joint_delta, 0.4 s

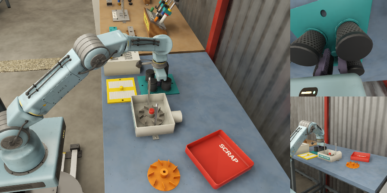R joints -17 49 14 63 -35 83 6, 648 259 26, -1 1 -100, -1 100 1, 22. Torso joints 393. Base. Camera 437 -581 715, 13 72 -68, 99 -15 3

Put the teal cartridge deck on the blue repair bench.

R502499500501501500499500 B500500500
